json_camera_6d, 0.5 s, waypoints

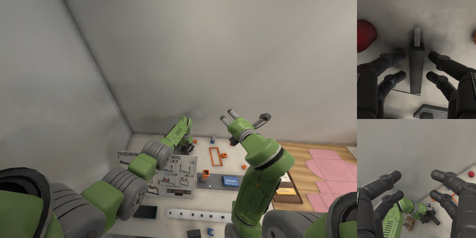R 225 4 531, 7 -35 93, 75 64 18, 45, tips 19 -31 147, 18 30 146, -18 30 146, -18 -30 146. L 52 222 912, 6 77 63, 96 -21 18, 35, tips 19 25 147, 18 -25 146, -18 -25 146, -18 25 147. Base. Camera 1667, 0 -64 -77
{"right": {"position": [0.225, 0.004, 0.531], "rotation": [0.658, -0.688, -0.305, 0.750, 0.636, 0.182], "gripper": 0.045, "thumb": [0.019, -0.031, 0.147], "index": [0.018, 0.030, 0.146], "middle": [-0.018, 0.030, 0.146], "ring": [-0.018, -0.030, 0.146]}, "left": {"position": [0.052, 0.222, 0.912], "rotation": [-0.272, -0.596, 0.756, 0.961, -0.214, 0.176], "gripper": 0.035, "thumb": [0.019, 0.025, 0.147], "index": [0.018, -0.025, 0.146], "middle": [-0.018, -0.025, 0.146], "ring": [-0.018, 0.025, 0.147]}, "base": [0.000, 0.000, 0.000]}

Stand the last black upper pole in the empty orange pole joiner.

{"right": {"position": [0.226, 0.005, 0.530], "rotation": [0.658, -0.689, -0.305, 0.750, 0.636, 0.182], "gripper": 0.044, "thumb": [0.019, -0.030, 0.146], "index": [0.018, 0.030, 0.146], "middle": [-0.018, 0.030, 0.146], "ring": [-0.018, -0.030, 0.146]}, "left": {"position": [0.052, 0.224, 0.914], "rotation": [-0.272, -0.598, 0.754, 0.960, -0.216, 0.175], "gripper": 0.024, "thumb": [0.019, 0.017, 0.147], "index": [0.018, -0.017, 0.146], "middle": [-0.018, -0.017, 0.146], "ring": [-0.018, 0.017, 0.147]}, "base": [0.000, 0.000, 0.000]}
